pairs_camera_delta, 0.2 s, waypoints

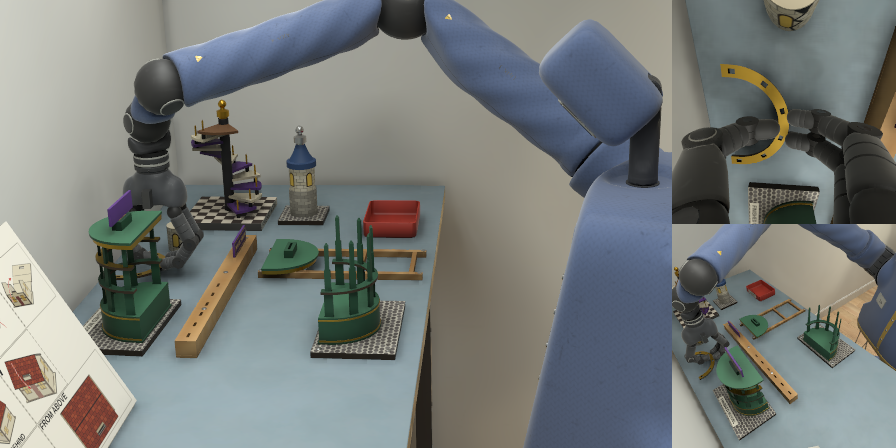R -306 72 1972, 4 94 34, 99 1 -15, 6, tips 0 -16 158, 15 13 160, -15 12 159. Base. Camera 1543, -4 -94 -34

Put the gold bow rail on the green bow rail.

position x=+60 y=-71 z=-76 grip=-6 thumb thumb_x=+0 thumb_y=+3 thumb_z=-1 index index_x=+0 index_y=-2 index_z=-1 middle middle_x=+0 middle_y=-3 middle_z=-1 | base forward=+0 left=+0 turn_left=+0.0
